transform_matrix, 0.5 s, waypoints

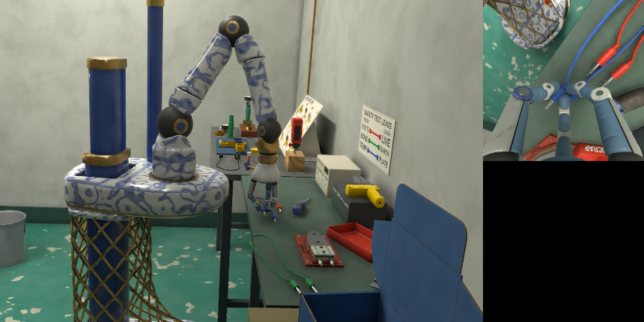R 352 26 35, -1 1 -100, 93 36 0, 11, tips 0 -15 146, 10 7 145, -11 8 145. Base. Camera 518 -1493 573, -16 96 -25, 98 17 5
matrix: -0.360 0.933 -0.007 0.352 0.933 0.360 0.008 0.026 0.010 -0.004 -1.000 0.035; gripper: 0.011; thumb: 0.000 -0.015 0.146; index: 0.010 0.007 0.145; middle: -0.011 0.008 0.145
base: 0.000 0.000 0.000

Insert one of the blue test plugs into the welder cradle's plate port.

matrix: -0.629 0.777 -0.013 0.380 0.777 0.630 0.002 0.058 0.009 -0.009 -1.000 0.085; gripper: 0.000; thumb: 0.000 -0.005 0.141; index: 0.000 0.000 0.138; middle: -0.001 0.000 0.138
